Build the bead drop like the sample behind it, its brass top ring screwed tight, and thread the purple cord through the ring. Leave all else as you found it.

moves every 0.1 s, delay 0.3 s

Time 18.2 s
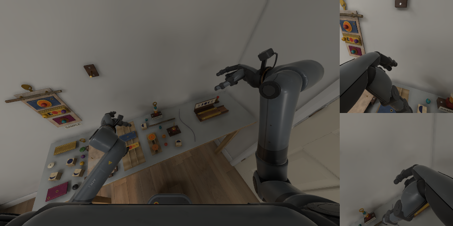C550 R552569350430566528539502592050t517499624i527587625m506544575r487540567e588612263 L436625343526577558584511447096t517513622i529394623m506393625r482393621e414614219 E500550

R447508491494505494500t500508500i499492499m500500499r500500499
R450518491495505494500t500498500i500498500r500499500
R457530493495504495500t500503500r500499500
R466540494496502496500t500505500i500496500r500500501
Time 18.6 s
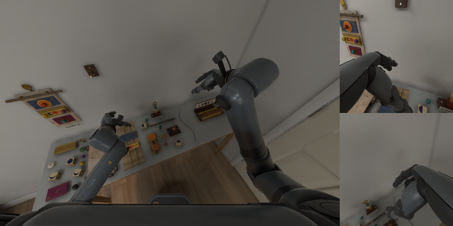C550 R529573346439575527547506588033t517512624i526579625m506544575r487540567e585609273 L436625343526577558584511447096t517513622i529394623m506393625r482393621e414614219 E500550

R475547496497502497500t500503500i500501500m500500501
R483551497498501498500
R487553498498501499500e508510478
R489554498498501499500e509508479
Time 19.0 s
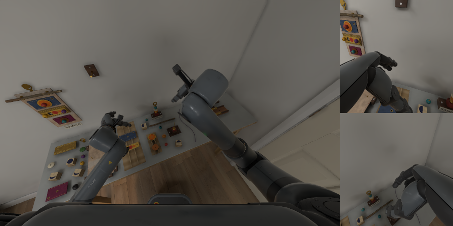C550 R511585343448581525553508585029t517514624i526575625m506544574r487540567e579608277 L436625343526577558584511447096t517513622i529394623m506393625r482393621e415614219 E500550

R490554499e507508480
R489554499499501499500e504508482
R490554498499501499500e501506485
R490553498499501499500e499506486
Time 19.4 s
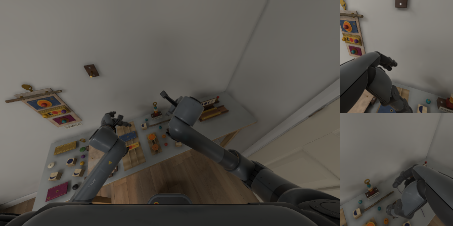C550 R504608342451584524555509583028t517516624i526576625m506544575r487540567e580613269 L436625343526577558584511447096t517513622i529394623m506393625r482393621e414614219 E500550

R490554499498501499500e496506488
R489554499e494505491
R489553498499501499500e493505493
R490552498499501499500e490505495
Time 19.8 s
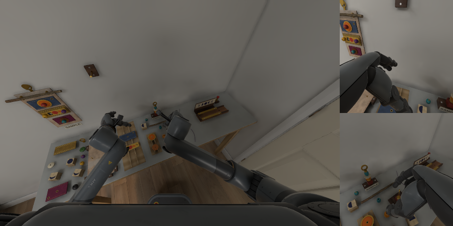C550 R500631341452585523556509582028t517516624i526576625m506544575r487540567e581615262 L436625343526577558584511447096t517513622i529394623m506393625r482393621e414614219 E500550

R491546499499501499500e490504496
R493534499e491503498
R496520499e495502499
R499508499
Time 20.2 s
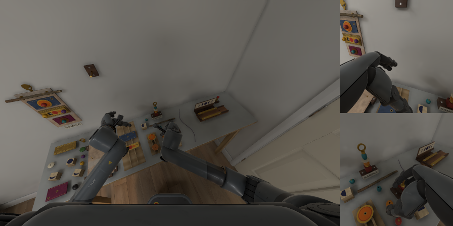C550 R495654340454586522557510581028t517516624i526576625m506544575r487540567e578618259 L436625343526577558584511447096t517513622i529394623m506393625r482393621e414614219 E500550

hold
hold
R500500500
R501504504
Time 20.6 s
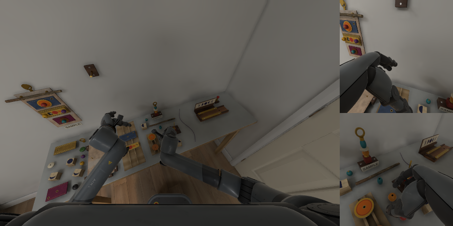C550 R493664340454586522558510581028t517516624i526576625m506544575r487540567e575619258 L436625343526577558584511447096t517513622i529394623m506393625r482393621e414614219 E500550

R503512511499501500500
R504520514
R503523512
R501522507
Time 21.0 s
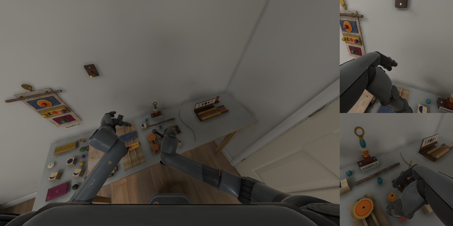C550 R494666341454586522558510581028t517516624i526576625m506544575r487540567e575618258 L436625343526577558584511447096t517513622i529394623m506393625r482393621e414614219 E500550

R500519503
R500514501e498499503
hold
R500501500
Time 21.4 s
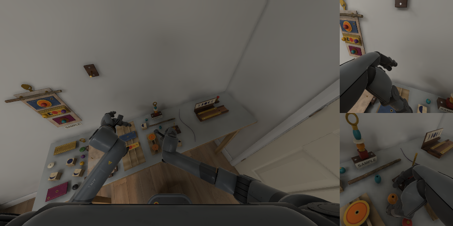C550 R495675345455587521558511580028t517516624i526576625m506544575r487540567e572618260 L436625343526577558584511447096t517513622i529394623m506393625r482393621e414614219 E500550

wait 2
Rt500505500i500495500
hold
Ri500495500
Rt500504500i500495500
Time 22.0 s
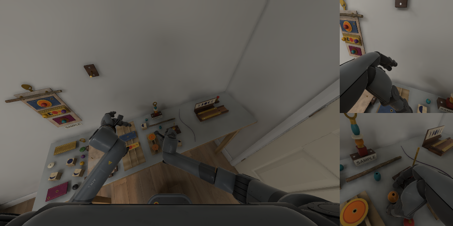C550 R495678345455587521558511580028t517516624i526576625m506544575r487540567e572618261 L436625343526577558584511447096t517513622i529394623m506393625r482393621e414614219 E500550

Rt500504500i500495500
Rt500504500i500495500
Rt500504500i500495500
Rt500504500i500495500
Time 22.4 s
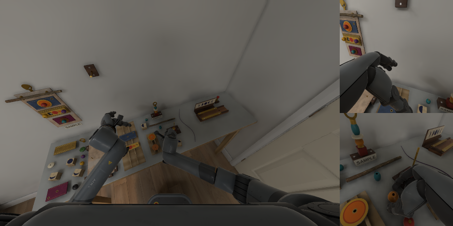C550 R495678345455587521558511580020t517521624i526570625m506544575r487540567e572618261 L436625343526577558584511447096t517513622i529394623m506393625r482393621e414614219 E500550

Rt500505500i500495500
Rt500501500i500499500
Rt500504499i499495499m500500499r500500499
Rt501508498i500492497m500500497r500500497
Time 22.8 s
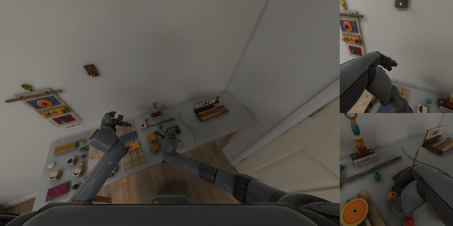C550 R495678345455587521558511580013t517525624i525564625m506544575r487540567e572618261 L436625343526577558584511447096t517513622i529394623m506393625r482393621e414614219 E500550

Rt501510497i499489496
Rm500500497r500500497
Rt502511498i499489497m500500497r500500497
Ri499490497m500500497r500500497
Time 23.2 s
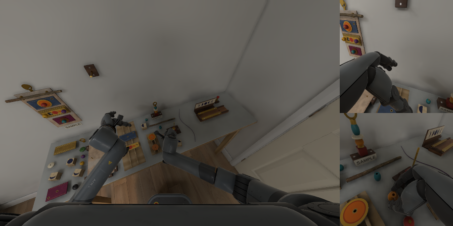C550 R495678345455587521558511580011t517527624i525563625m506544574r487540566e572618261 L436625343526577558584511447096t517513622i529394623m506393625r482393621e414614219 E500550

Rm500500497r500500497
Rm500500497r500500497
hold
R500496500m500500497r500501497
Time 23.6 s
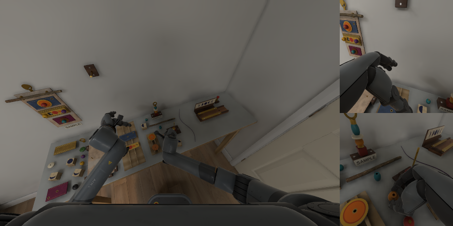C550 R495678345455587521558511580010t516527623i525562625m506544570r487540562e572618261 L436625343526577558584511447096t517513622i529394623m506393625r482393621e414614219 E500550

R500485500
R501473500m500500497
R503465500r500501499
R508460500500501500500e511496502
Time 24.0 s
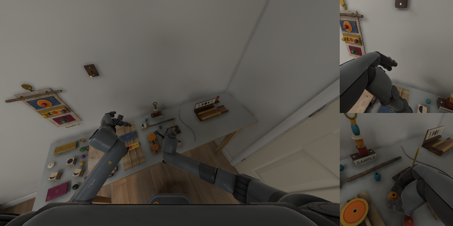C550 R495677345455587521558511580009t516527624i525562625m506544567r487540559e572618261 L436625343526577558584511447096t517513622i529394623m506393625r482393621e414614219 E500550

R516458501500502500500e515495502
R526462502500503500500e519496498
R536471502500504500500e522496494
R541479503500505500500e524494491
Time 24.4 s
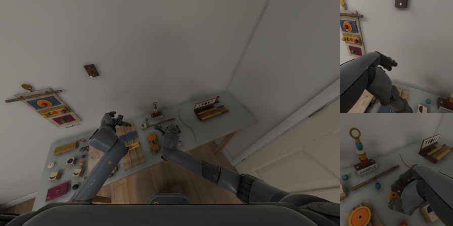C550 R496663345455586522559511580009t516527624i525562625m506544564r487542557e575618261 L436625343527577558584511447096t517513622i529394623m506393625r482393621e414614219 E500550

R543482503500506500500e523493490
R538485503500505499500e520494491
R527487502500504499500e514495494
R515490501
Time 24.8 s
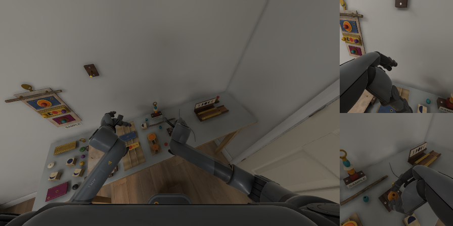C550 R510650347456586524563511577009t516527624i525562625m506544564r487542557e585615258 L436625343527577558584511447096t517513622i529394623m506393625r482393621e414614219 E500550

R506495501500501500500t504511497m500501499r500501499
hold
hold
hold
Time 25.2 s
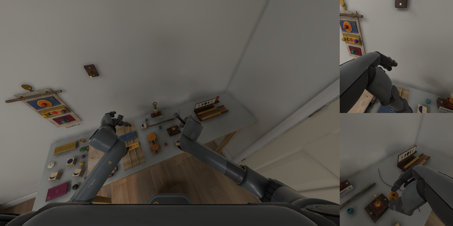C550 R522644347458587527568511573009t516527624i525562625m506544564r487542557e591613255 L436625343526577558584511447096t517513622i529394623m506393625r482393621e414614219 E500550

R492502507
R485505514
R480506518
R480507518
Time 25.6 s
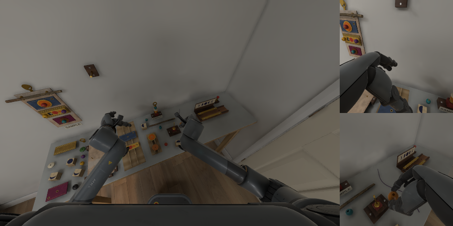C550 R523644348458587527568511572010t517527623i525562625m506545563r486543556e591613255 L436625343526577558584511447096t517513622i529394623m506393625r482393621e414614219 E500550

R482508516
R486509512
R492509507
R498510502
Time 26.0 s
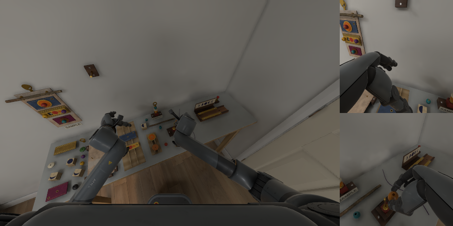C550 R516647355458587527568510572010t517527623i525562625m506545563r486543556e584614262 L436625343526577558584511447096t517513622i529394623m506393625r482393621e415614219 E500550

R500510500e502500500
R500509499
hold
R500502500
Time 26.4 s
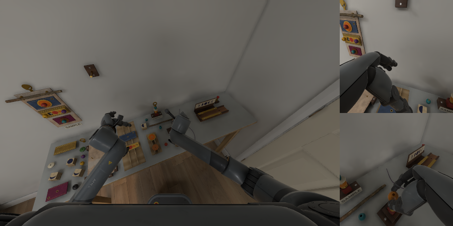C550 R512651358458587527568510572010t517527623i525562625m506545563r486543556e580615265 L436625343526577558584511447096t517513622i529394623m506393625r482393621e415614219 E500550

R500500500
hold
hold
hold
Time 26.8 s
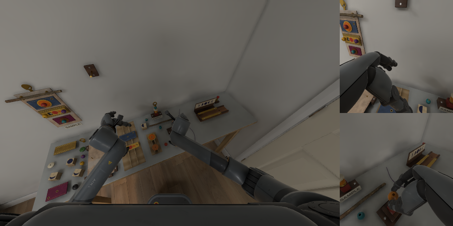C550 R512653358458587527568510572010t517527623i525562625m506545563r486543556e580614265 L436625343526577558584511447096t517513622i529394623m506393625r482393621e414614219 E500550

R500510500
R500520500
R500526500
R500526500
R500524500e498501499
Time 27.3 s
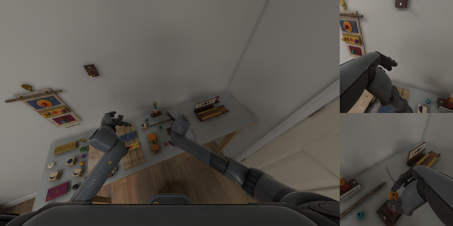C550 R512656358458587527568510573010t517527623i525562625m506545563r486543556e580615264 L436625343526577558584511447096t517513622i529394623m506393625r482393621e414614219 E500550

R500519500
R501510500
hold
hold
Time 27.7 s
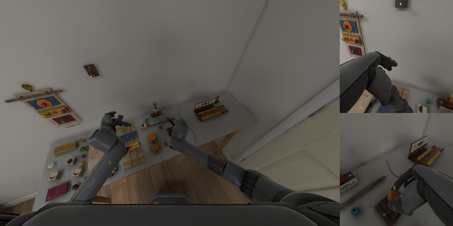C550 R512666358458587527568510573010t517527623i525562625m506545563r486543556e579616263 L436625343526577558584511447096t517513622i529394623m506393625r482393621e414614219 E500550

Lm500501500
Lm500515500r501508501
Lm500547486r503537497
Li500501500m500555466r505562472
Lm500543454r504555453
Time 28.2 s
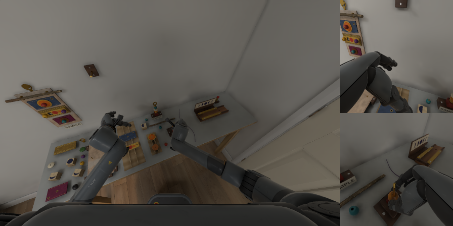C550 R512668358458587527568510573010t517527623i525562625m506545563r486543556e578616263 L436625343526577558584511447096t517513622i529394623m506393625r482393621e414614219 E500550

Lm500519464r502528452
Lr500506472
hold
Lr500500496
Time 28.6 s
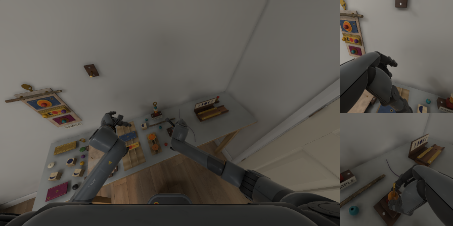C550 R512668358458587527568510573010t517527623i525562625m506545563r486543556e578616263 L436625343526577558584511447073t517513622i529395624m506451593r487454596e414614219 E500550

R500500500500501500500t501505499i500494498 L494502497499500501500t500495502i499510502
R499500500500502500500t500499500i500499500 L482505492497499501500t500489502i499516500
R499500500500502500500i500501500 L469508487495498502500i499515498
R500500500500502500500t500499500i500502500 L458510483493497503500t500490500i499511492e484485483
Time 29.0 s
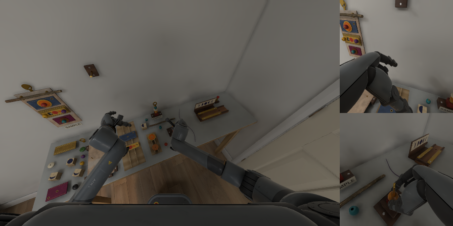C550 R512668358458587527568510573010t517527623i525562625m506545563r486543556e578616263 L436625343526577558584511447071t517513622i529395624m506456575r487460568e414614219 E500550

R500501500500502500500t500499500i500502500 L453510482491496504500t500490496i499511486e482482483
R500501500500502500500t500497500i500503500 L450509481491496504500t500489491i499510487e484482484
R503495497t500491500i501510500m500499504r500499504 L451507481491496503500t500488485i500504493e486483485
R510484493i501510500m500498507r500497506 L451506480490496503500t500490491i500501500e486483487
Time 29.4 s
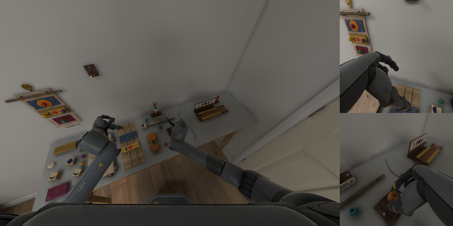C550 R512668358459587528570511571013t517525624i525564625m506545563r486543556e577616263 L424628338523581553585510449050t517501624i527413622m506456575r487460567e410610214 E500550

R518476490t500495500m500499508r500498507 L451503480490496504500t500491500i499508497m500500498r500500498e486482489
R525472488502500500500m500500507r500499506 L451502480491496504500t500499497i500501499m500499500r500499500e487482490
R533471487503502499500m500500505r500500504 L451502480491496503500t500497498i500504498m500500499r500500499e487482491
R541471488505504499500m500500503r500500503 L450501480490496503500t501490493i500507498m500500498r500500498e488483493
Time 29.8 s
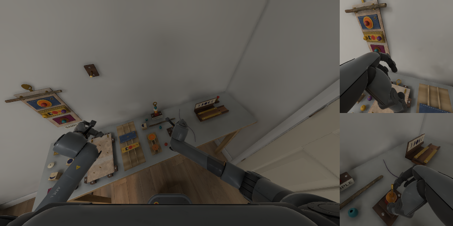C550 R514665356459587529571511569023t517519624i526572625m506544567r487541559e579616261 L402631329516589543588507453031t517486611i527422610m506456575r487460567e404602207 E500550

R545473489506506499500 L450503480490496503500t500501497i500498500m500500501r500500501e489484496
R548473489506506499500 L451508481491496503500e490486497
R548473489506506498500 L452515481491496503500m500500502r500500502e491489499
R547473489507507498500 L454520482491496503500i500497501e493492502
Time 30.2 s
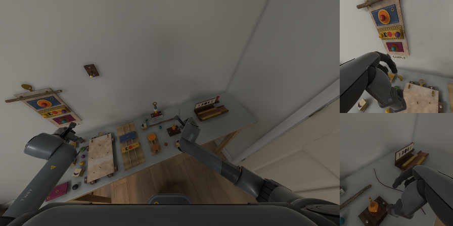C550 R527653352461585534573507568026t517517624i526575625m506543574r487540566e591614254 L380632320510595531590504457022t518480609i526428608m506456574r487460565e398595203 E500550

R547474489507507498500 L457527484492496503500e495496505
R547474489506507498500 L460533486492496502500e496500508
R546474489506507498500 L465539487493497502500e497504510
R545474490506508498500 L468542488494498502500e499507511
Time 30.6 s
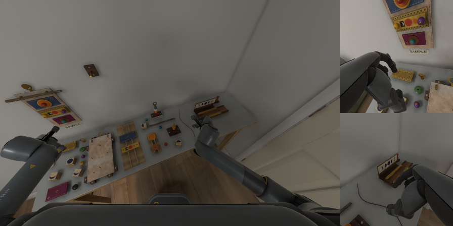C550 R548641347466582545580499560026t517517624i526575625m506544574r487540566e603608242 L359638311505598518592502462027t517484607i527424609m506456575r487460567e394589203 E500550

R539478491505507498500 L471544488494498502500e500509514
R529483493504505498500 L472544489495497501500e500510517
R517490496503503499500 L476539491496498501500
R507496499 L483528494497499501500
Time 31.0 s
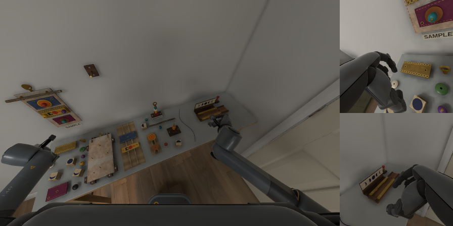C550 R568630343474579556585492551026t517517624i526575625m506544574r487540566e612600231 L343654305502600508594501466028t517484607i527423609m506456575r487460567e393591207 E500550

L490516496498499501500
L496506498
hold
L501500500
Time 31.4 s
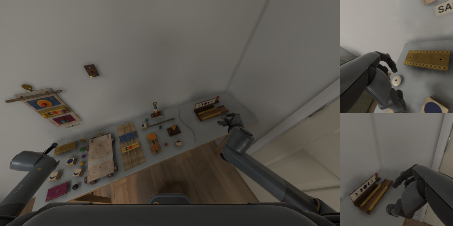C550 R577625341478577560588489547026t517517624i526575625m506544574r487540566e615596225 L332670301501600501595500468028t517484607i527423609m506456575r487460567e393595213 E500550

hold
L497503500
L489508498
L484512497
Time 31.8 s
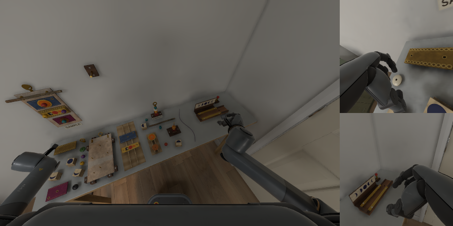C550 R577625341478577560588489547026t517517624i526575625m506544574r487540566e615596226 L331671300500600500595500469028t517484607i527423609m506456575r487460567e393595214 E500550

L482515496
L486516497
L493516498
L498513500
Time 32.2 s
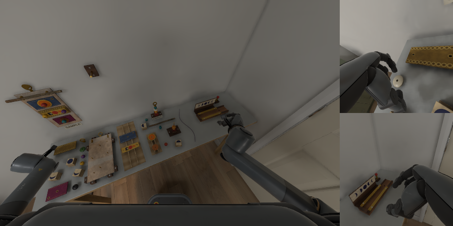C550 R577625341478577560588489547026t517517624i526575625m506544574r487540566e615596225 L327674300500600500595500469028t517484607i527423609m506456575r487460567e393596217 E500550

L500509500
L500505500
L501503500
hold
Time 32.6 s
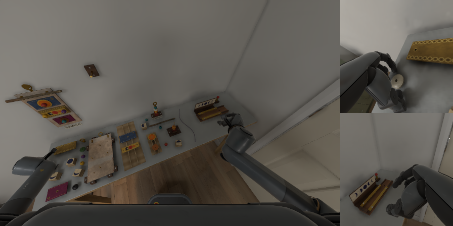C550 R577625341478577560588489547026t517517624i526575625m506544574r487540566e615596225 L324681299500600500595500469028t517484607i527423609m506456575r487460567e394598221 E500550

hold
L500502500t500495500i500505500
L500501500
hold
Lt500497500i500504500
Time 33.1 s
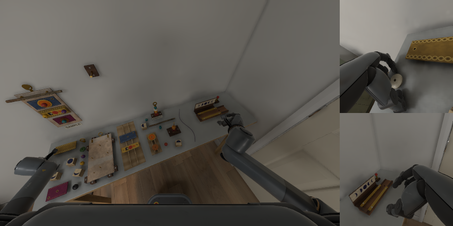C550 R577625341478577560588489547026t517517624i526575625m506544574r487540566e615596226 L323682299500600501595501469028t517484607i527423609m506456575r487460567e394599222 E500550

Li500504500
Lt500498500i500504500
Lt500498500i500504500
Lt500497500i500504500
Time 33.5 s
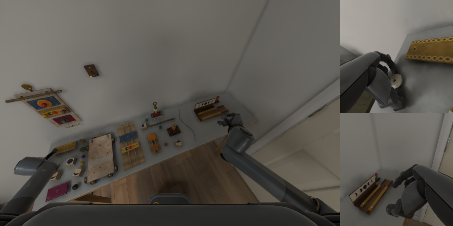C550 R577625341478577560588489547026t517517624i526575625m506544574r487540566e615596225 L323682299500600500595500469020t517479607i526428608m506456575r487460567e394599221 E500550

L500500499t500500499i500501500
L500499499t500498499i500502499m500500498r500500498
Lt501495499i500504498m500500497r500500497
hold
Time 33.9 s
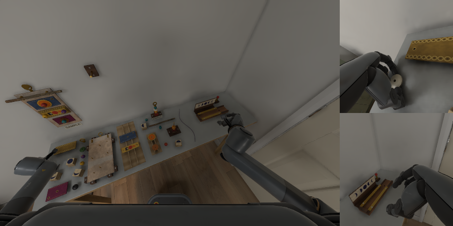C550 R577625341478577560588489547026t517517624i526575625m506544574r487540566e615596225 L323682299500600500595500469017t517477607i526432609m506456575r487460567e394599221 E500550

Lt501494499i500506498m500500497r500500497
Lm500500497r500500497
L500498501m500500497r500500497
L500487500m500500497r500500497
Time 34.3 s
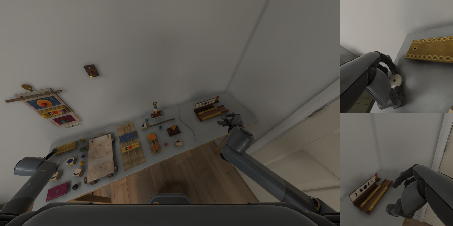C550 R577625341478577560588489547026t517517624i526575625m506544574r487540566e615596225 L323682299500600500595500469015t517476607i526433608m506456573r487460564e394599221 E500550

L501474500m500500497r500500497
L509465503499502500500e490482483
L519462506499505500500m500500497r500499498
L532467511500509500500
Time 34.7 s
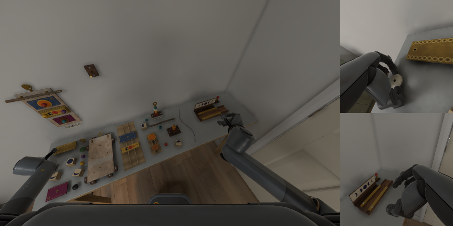C550 R577625341478577560588489547026t517517624i526575625m506544574r487540566e615596225 L324679299500600500595500469015t517476608i526433608m506456569r487460561e394598220 E500550

L541474516500511500500
L547478518500512500500m500499498r500499499
L548479518500512499500e498491491
L549482518500513499500e497492495
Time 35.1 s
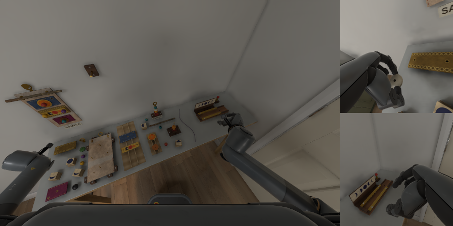C550 R577624341478577560588489547026t517517624i526575625m506544574r487540566e615596226 L331665302500600500593500462015t517476608i526433608m506456566r487459558e391591212 E500550

L550484518500513499500e498494498
L550486518500513500500e498497501
L550487519500513500500e497499504
L550490519500513499500e497502508
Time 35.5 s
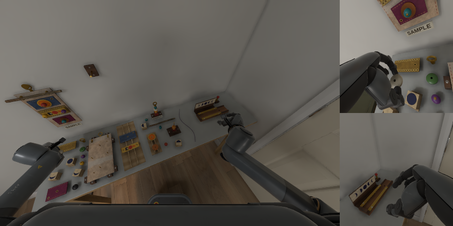C550 R577625341478577560588489547026t517517624i526575625m506544574r487540566e615596226 L352656309500600500584500446015t517476608i526433608m506455564r487458557e390588208 E500550

R500500500 L551493520500513499500e498503511
L551496519500513500500e498505514
L552497519500514500500
L552498519500514499500
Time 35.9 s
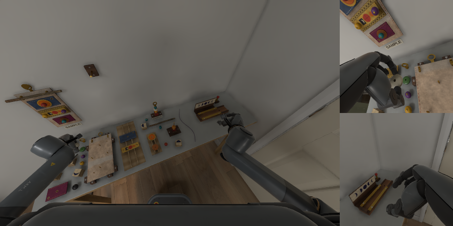C550 R577625341478577560588489547026t517517624i526575625m506544574r487540566e615596226 L374651317500600500572500431015t517476608i526433608m506455564r487458557e389588210 E500550

L552499520500513499500
L552500519500513499500
L552500519501514499500
L551499519501513499500e504511527
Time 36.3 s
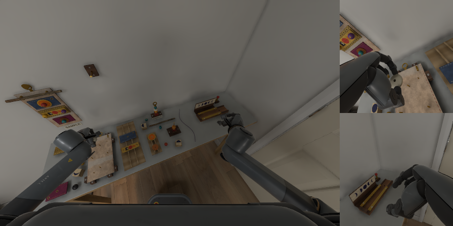C550 R577625341478577560588489547026t517517624i526575625m506544574r487540566e615596225 L396649325499600500557500418015t517476608i526433608m506455564r487458557e389591217 E500550

L552499519500513500500
L552499519500514500500
L552500519500514499500
L551500519500513499500
